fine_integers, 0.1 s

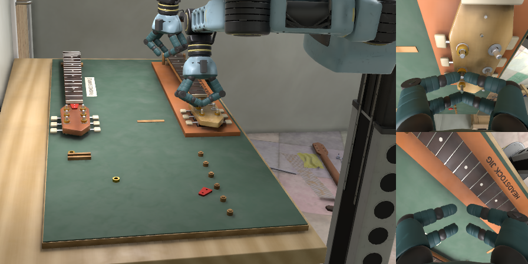R 474 -266 102, 0 0 -100, -78 63 0, 13, tips 19 -15 109, 19 15 109, -19 14 109, -19 -14 109. L 400 36 59, -4 36 -93, -99 -11 0, 4, tips 19 10 109, 19 -10 109, -19 -6 108, -19 6 108. Base. Camera 580 1346 574, -12 -91 -40, -99 10 7
47358,-26555,10223,-13597,28308,-28,1323,1863,-1479,10944,1857,1464,10891,-1857,1412,10862,-1857,-1427,10897,40014,3568,5880,-21343,19146,4018,378,1859,985,10934,1857,-1013,10928,-1857,-555,10760,-1857,593,10754,0,0,0

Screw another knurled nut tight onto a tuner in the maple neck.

47381,-26551,10221,-13595,28310,-34,1304,1862,-1513,10952,1857,1446,10885,-1857,1389,10883,-1857,-1412,10892,41448,3223,5836,-13607,24407,2594,0,1860,402,10540,1857,-116,10323,-1857,-29,10369,-1857,67,10365,-5,4,3
